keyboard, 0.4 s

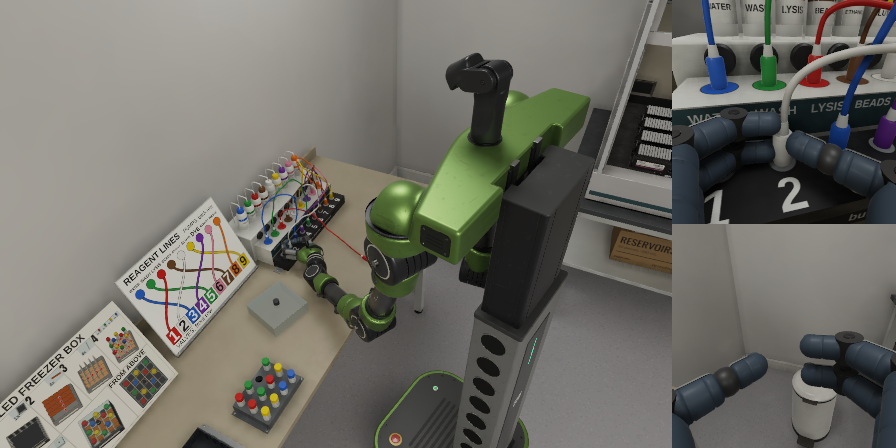R 459 1191 1569, 15 6 99, 99 -8 -15, 22, tips 0 -20 130, 12 19 131, -12 19 131. L -269 1265 1334, -73 6 68, 68 7 73, 4, tips 0 10 125, 12 -10 130, -12 -12 131. Base. Camera 2121, -5 67 74, 100 7 0

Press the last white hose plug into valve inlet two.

L> z22 thumb 0 20 8 index 0 -16 4 middle 0 -17 5
